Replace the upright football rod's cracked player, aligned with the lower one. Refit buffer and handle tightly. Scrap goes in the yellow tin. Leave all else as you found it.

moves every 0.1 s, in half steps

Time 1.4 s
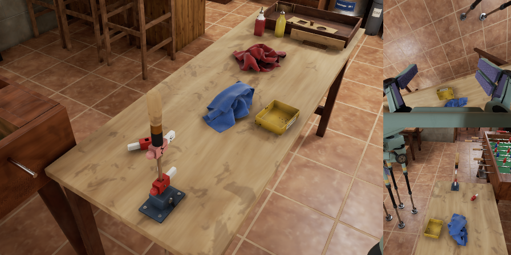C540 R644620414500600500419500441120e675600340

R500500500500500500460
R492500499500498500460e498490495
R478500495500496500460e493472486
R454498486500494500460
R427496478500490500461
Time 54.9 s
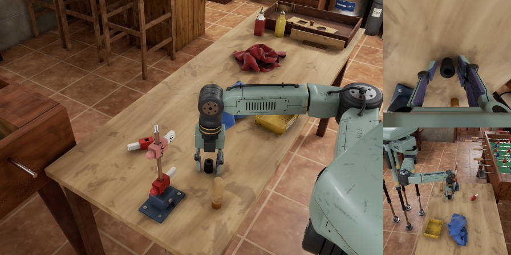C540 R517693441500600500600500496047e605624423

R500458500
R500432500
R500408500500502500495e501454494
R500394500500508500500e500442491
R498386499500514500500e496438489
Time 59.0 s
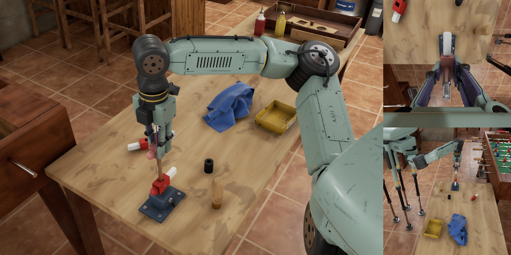C540 R483643409500600500584500446024e571597425

hold
R500486500
R500470500
R500452500
R500440500e495470487
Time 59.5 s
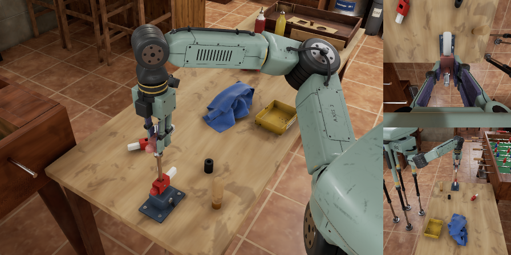C540 R483637409500600500584500446023e570596424

R498432499e494464484
R501432498e491468485
R500432500e491470485
R501434503e491472485
R512440512e501476487
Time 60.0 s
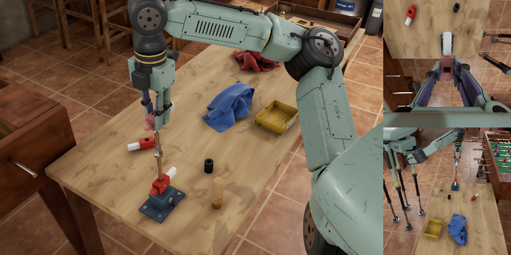C540 R483619409500600500584500446023e569588420

R528456526e519486493
R550478549500502500500e544502500
R568496568e564516505
R579504578500502500500e572524506
R584506582501504498500e571524504
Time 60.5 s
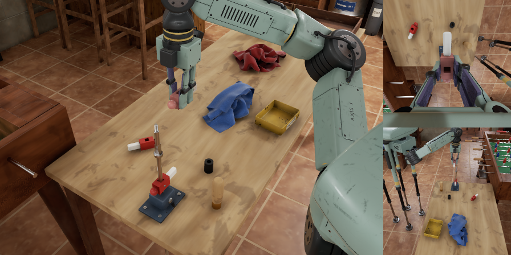C540 R499615425500600500583500445023e580589420

R585510583e568524500
R582514581501502498500e563526498
R581524578500502500500e562526495
R579532578500504500500e565508483
R577544577e563510482
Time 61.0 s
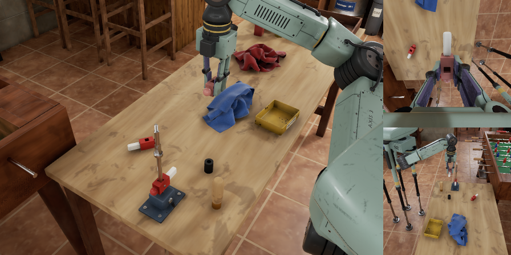C540 R520621445500600499582500442023e597595419

R578552575e556522488
R573558571503502499500e548538495
R572560570501504498500e545522488
R570562569e541510483
R572560570502504501500e536518488
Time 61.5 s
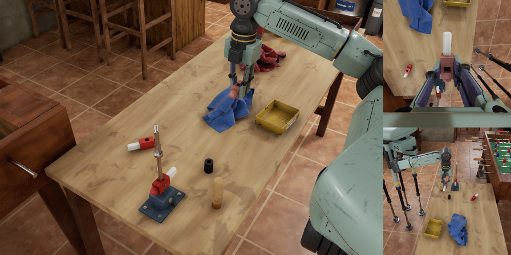C540 R539636463500600499581499441023e610600416

R573562572e534534493
R571562572e525536498
R570562569501502498500e518532499
R570560569501504498500e513530501
R572560570e509534504
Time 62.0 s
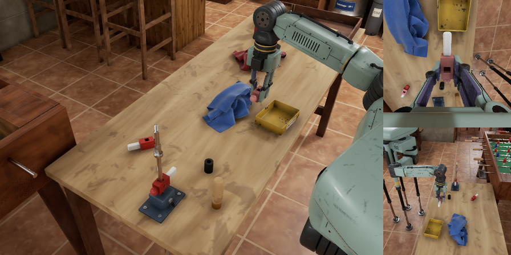C540 R558653481500600499579499439023e616609415

R572560570502502501500e506536505
R572562570503502499500e501534507
R570560569503504499500e492530512
R560552562
R551546552
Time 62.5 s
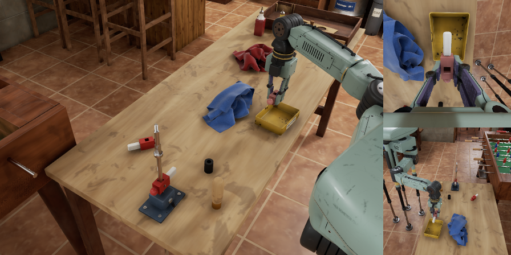C540 R575667498500600499578500437023e615617417

R534530535
R521518522
R509506513501502498500
hold
R499500502500500500500
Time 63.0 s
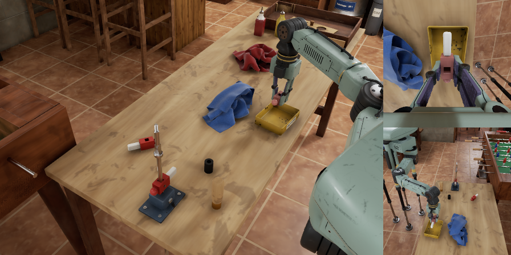C540 R580671502501600500577499436023e613620419

hold
hold
hold
R500510500
R501526498
R501550498e507520499
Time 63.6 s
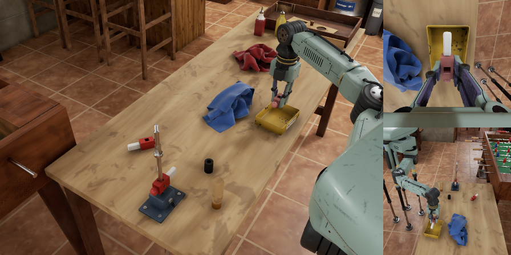C540 R580675502500600500577500437023e613622419

R503566499e510528498
R503570499e507534499
R501566498e507532499
R500548500
R500530500
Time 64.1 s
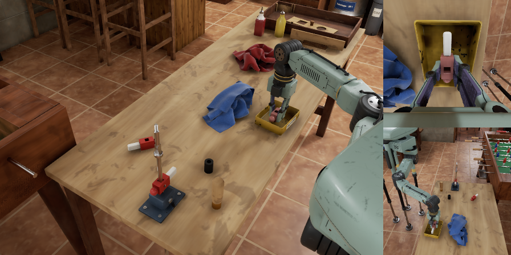C540 R580690502500600500577500437023e615629419

R500518500
R500514500
hold
hold
R500500500
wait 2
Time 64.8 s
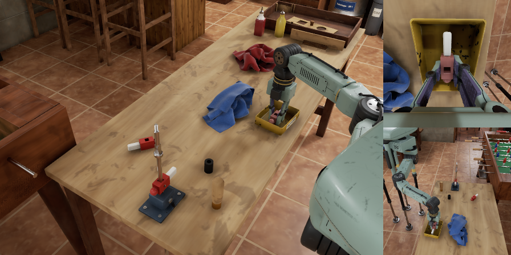C540 R580692502500600500577500437023e615631419

hold
R500500500500498500519
hold
R500500500500500500500
hold
hold
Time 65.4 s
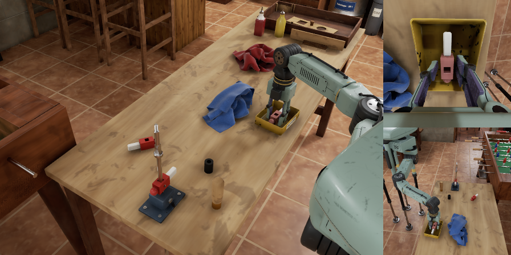C540 R580692502500600500578500437043e615631419

hold
R500494500
R500482500
R500458500
R500432500500502500500
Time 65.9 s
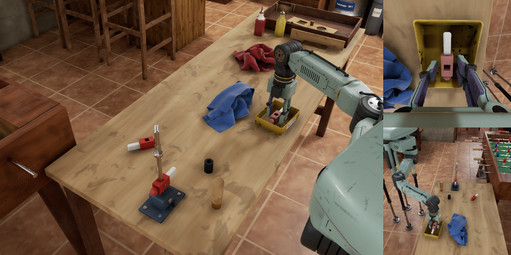C540 R580689502500600500578500437043e615629419

R488414497500504500513e493454501
R467408491500508500500e485448504
R440424482500512500500e482458505
R415450475500514500500e475472511
R400478470500514500500e472486514
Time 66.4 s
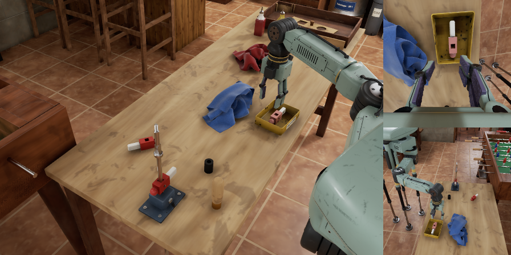C540 R569669499500600501572500431056e612619420

R390492467499514502500e467492516
R390498466497514501500
R392500466498512499500
R394500467500512500500
R390500466500514500500e451494515
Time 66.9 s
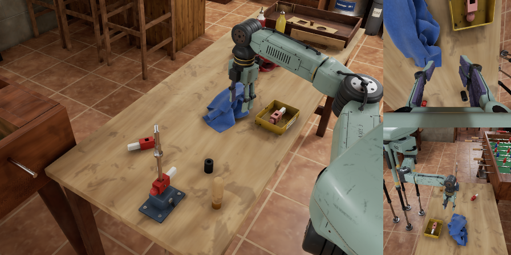C540 R541668491501600500564500423056e601618424

R392500466499514502500e443494518
R390500467499512502500e437496518
R393502469500512500500e436502515
R391502468500514500500e431496512
R392504466500514500500
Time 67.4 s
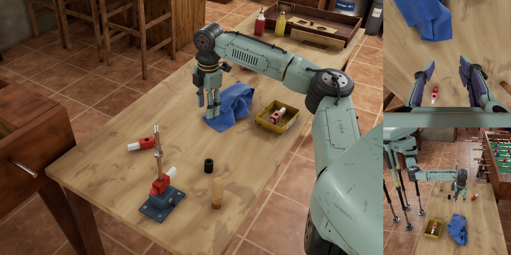C540 R516668483501600500555500416056e585617428

R394508467502514501500
R394514467501514503500
R392518466499514502500e420504501
R396522468500512500500
R394524467500512500500
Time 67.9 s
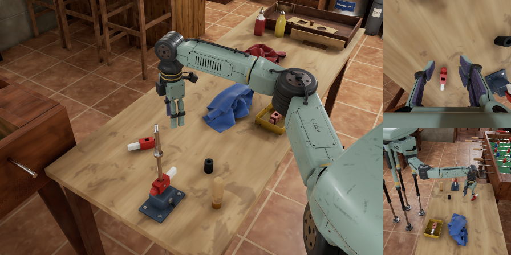C540 R486672474500600500543500410056e564618430

R407524473502512501500
R420520477502510501500
R440514482502508501500
R462510487e466498493
R478506495499502502500
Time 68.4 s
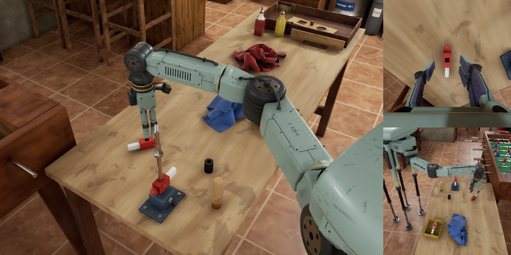C540 R467677468501600500536500407056e547621427

hold
R496500498
hold
hold
hold
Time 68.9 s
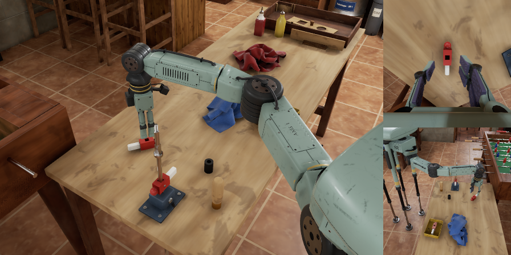C540 R466677468500600500535500406056e546621427

R502510501
R503522499500502500485
R503540499
R501552498
R501558498
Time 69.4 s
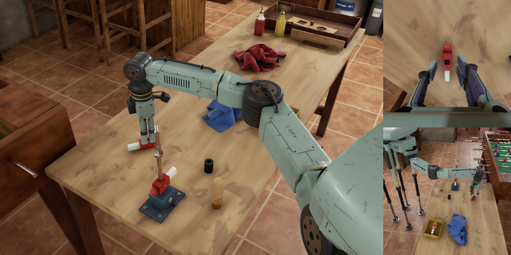C540 R466686468500600500534500406041e547625428

R501556498
R500540500
R500526500
hold
R500504500
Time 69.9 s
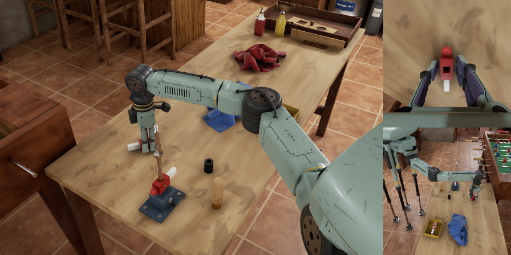C540 R466693468500600500534500406041e547630428

hold
R500500500500500500460
hold
hold
hold
hold
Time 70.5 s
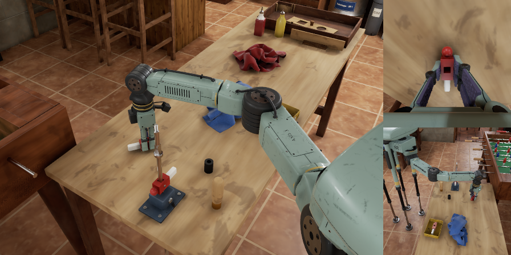C540 R466693468500600500534500406024e547630428

hold
hold
hold
hold
hold
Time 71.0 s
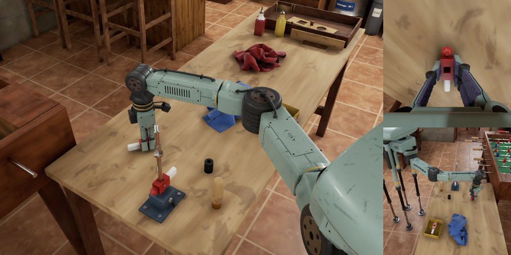C540 R466693468500600500534500406023e547630428

R500488500e503486499
R500472500
R501452498500504500500
R502442495500510500500
R504438491501522498500
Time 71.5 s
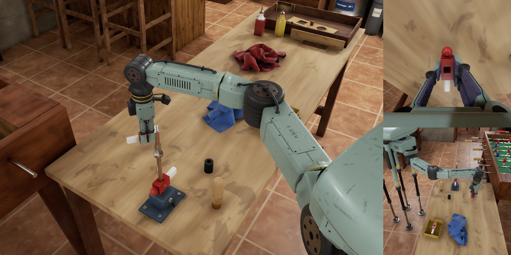C540 R467683467500600500530500405023e548625428

R504440486500532500500
R505446485500538500500e512466499
R505446485500538500500e510464498
R504444482498538499500e506466496
R504446482498538499500
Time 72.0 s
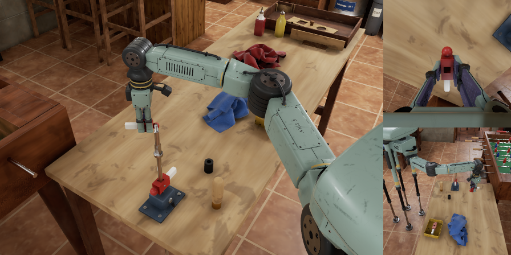C540 R468670463500600500500500400023e550617428

R506444483500540500500
R506446483500540500500
R506446483500538500500
R504446482498540499500
R506446483498540499500e501464492
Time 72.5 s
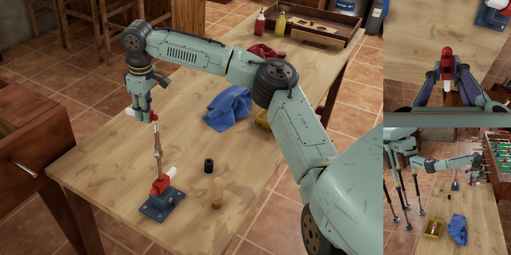C540 R469655459500600500462500408023e552610427

R506446483500538500500
R506444483500538500500
R504444482500540500500
R504446482498538499500
R504446482500538500500
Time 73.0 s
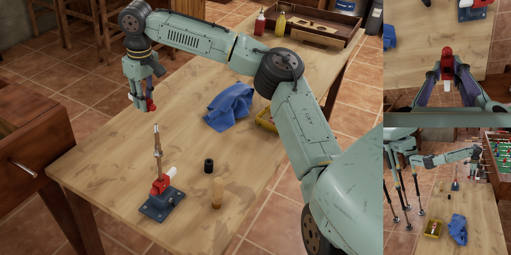C540 R470641454500600500433500426023e553602424

R506446483500538500500e501464487
R506446483500540500500e502462486
R506446481498540499500
R505446478498538499500
R507450475500538500500
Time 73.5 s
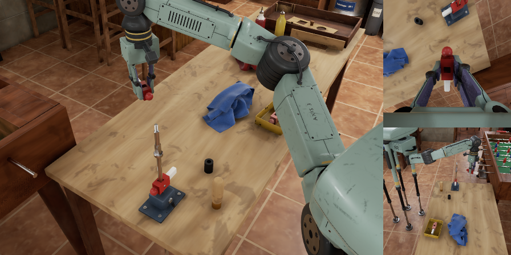C540 R472627449500600500412500453023e553593421

R510454469500538500500
R512458464500540500500e516466485
R512464459500538500500
R513468453500540500500
R513474451498538499500
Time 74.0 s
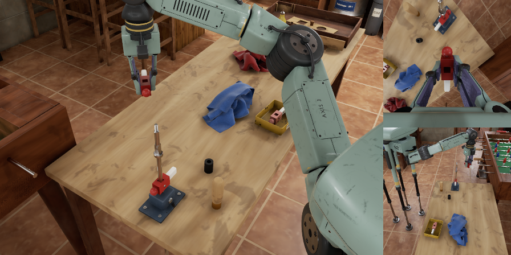C540 R475617438500600501401500487023e557585418

R516482450498538499500e520492500
R516488446498540499500e521498503
R516494446498540499500
R516496446498538499500e520498500
R516496446500538500500e518504504
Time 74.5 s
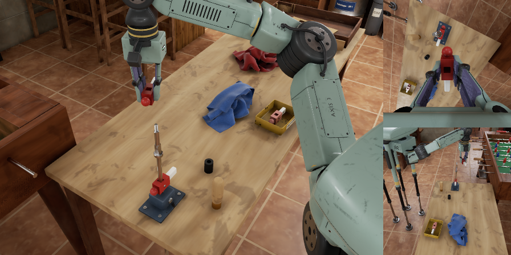C540 R479615425500600500402500521023e563583417

R516496446500538500500e518498499
R516496446498540499500e517494497
R516498446498540499500e512506503
R513510451498532499500e512512508
R511522461500524500500
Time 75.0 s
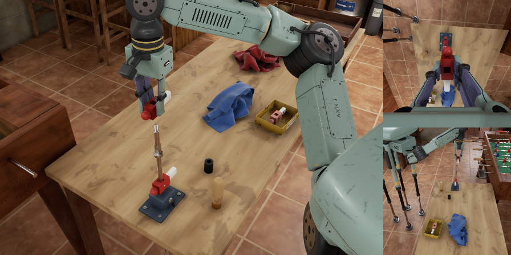C540 R482616411500600500414500551023e567584418

R508524477
R504518491
R500512500498500499500
hold
hold
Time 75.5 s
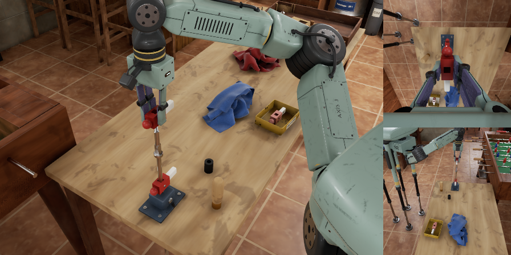C540 R483619409500600500416500554023e568585419

hold
R500500500
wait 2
R500510500
R500520500
R500528500
R500526500500502500500
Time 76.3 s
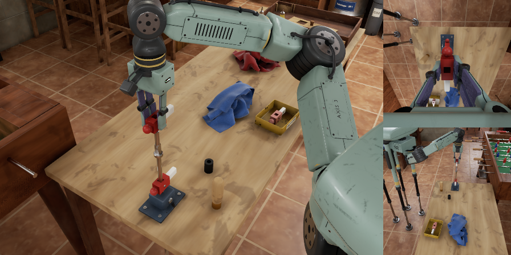C540 R483623409500600500416500554023e569587420

R500518500
R500512500
R500508500
R500506500
R500504500
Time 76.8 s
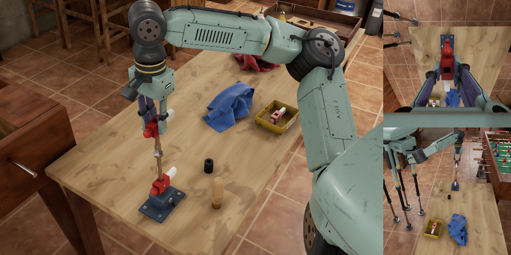C540 R483626409500600500416500555023e569588420

R500504500
hold
hold
hold
R500510500
R500520500
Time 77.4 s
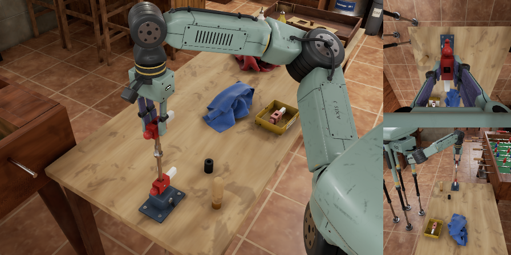C540 R483628409500600500416500555023e569589421

R500536500
R500544500
R500548500e509516509
R502546501e508514506
R500540500e506516507
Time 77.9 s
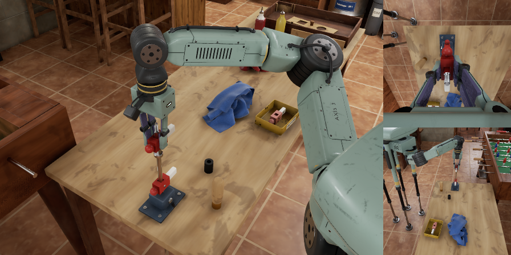C540 R483638409500600500416500555023e571593423

R500532500e504516506
R500524500e500510504
R500516500e503506503
hold
hold
hold
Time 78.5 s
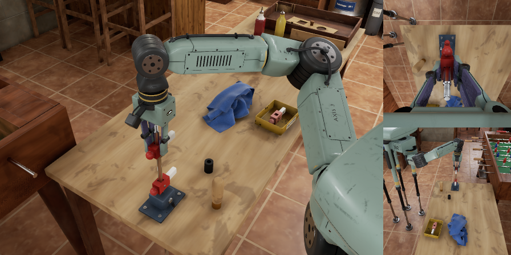C540 R483643409500600500416500555023e571595424

R500502500500500500521
hold
hold
hold
hold
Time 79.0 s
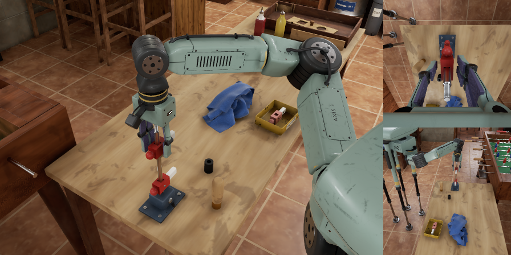C540 R483644409500600500416500555045e571595424

hold
R500492500
R500480500
R500458500
R500432500
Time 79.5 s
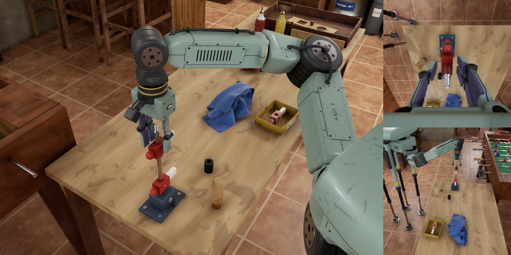C540 R483637409500600500416500555045e571594423

R500414500
R500406500e490458478
R506414505500498500512e497462479
R519434517500492500500e508476486
R537462534500482500500
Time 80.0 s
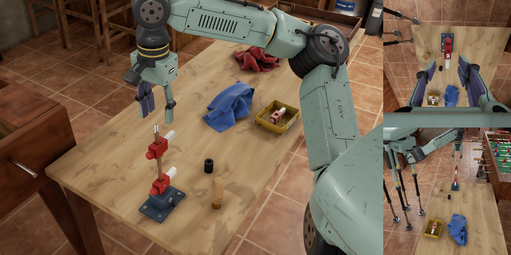C540 R485618411500600500415500553050e570585419

R555488553500472500500
R567502565500464500500
R575506571501462498500
R576508570501462498500e561528506
R572510568501460498500e565508492
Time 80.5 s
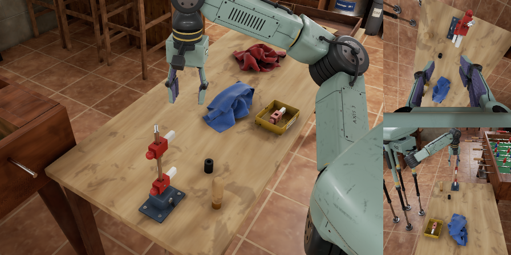C540 R501617426500600500403500526057e584593421

R571524567501460498500e565514492
R565544560500460500500e563520491
R551566547500460500500e555526494
R532582530501460498500e542532499
R517596516501460498500e534526498
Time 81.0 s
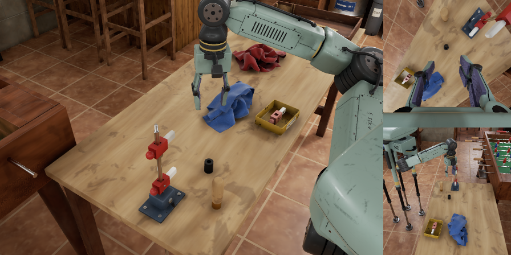C540 R516630440500600500401500490057e599599420

R506602507500460500500e528532502
R503600503500462500500e521546507
R500598500500462500500e514558513
R500600500502462501500e515562511
R500602500502460501500e511558509
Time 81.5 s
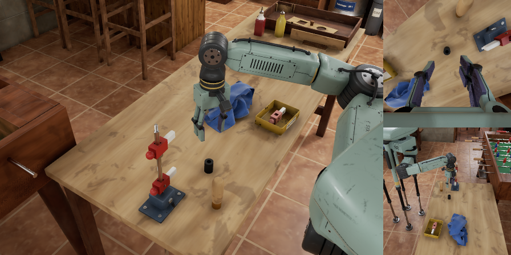C540 R517659441500600500412500453057e604611422

R502596501500462500500e510556507
R502586501500466500500e506550505
R502566501500474500500e503538503
R500544500500484500500e504524502
R500524500500492500500
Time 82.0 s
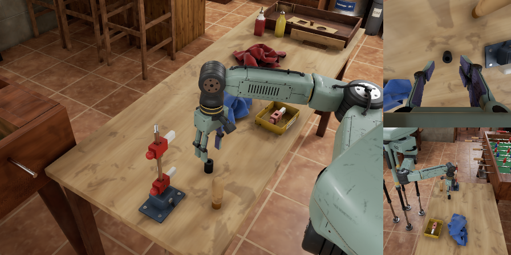C540 R517676441500600500425500434057e605622423

R500510500500496500500
R500502500
hold
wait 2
R500510500
R500522500499500502487
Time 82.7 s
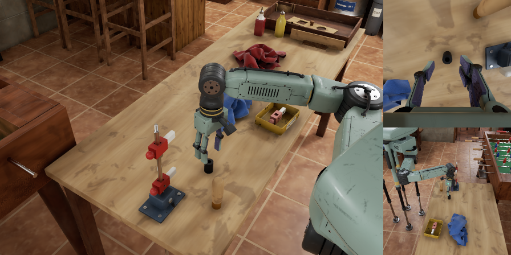C540 R517678441500600500426500433057e605623423

R500540500
R500552500500500500500
R500556500e499524502
R498554499e502522501
R500540500e502516501
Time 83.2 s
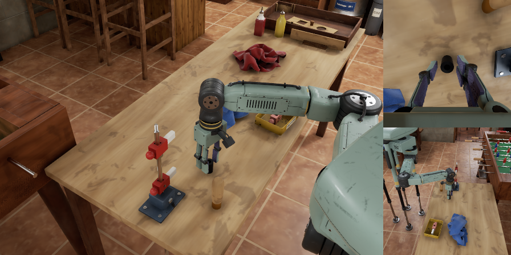C540 R517690441500600500426500433044e606629423

R500526500
R501512498
hold
R500500500
R499500502500500500460
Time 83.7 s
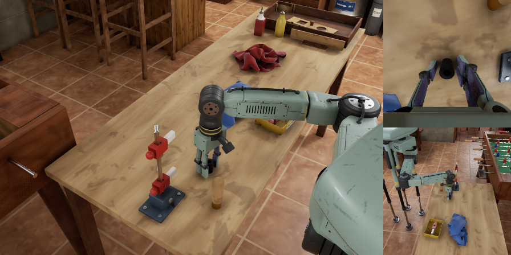C540 R517694441500600500426500433044e606631423

R500500500500500500460
R500500500500500500460
R500500500500500500464
hold
hold
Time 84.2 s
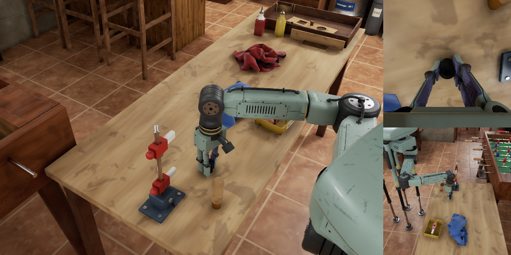C540 R517694441500600500426500433026e606631423

hold
hold
hold
hold
R500486500
R500470500
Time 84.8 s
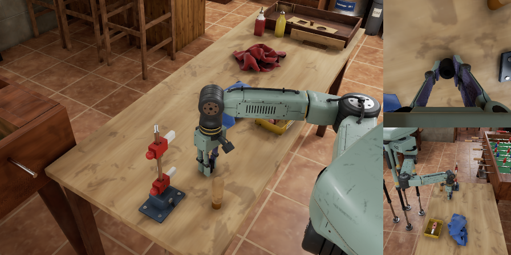C540 R517693441500600500426500433026e606631423

R500444500500494500500
R500424500500488500500e498460499
R500404500500478500500e496448498
R500396500500468500500e495448498
R501392498500462500500e493450497
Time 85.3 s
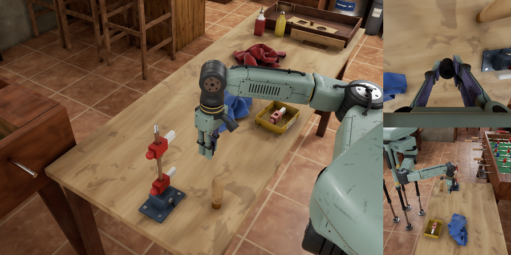C540 R517672441500600500437500422026e605620423

R499392497500462500500e488450497
R498390499500460500500e490424489
R498392499499460497500e486422487
R500394500499462497500e483440490
R498390499500462500500e479454493
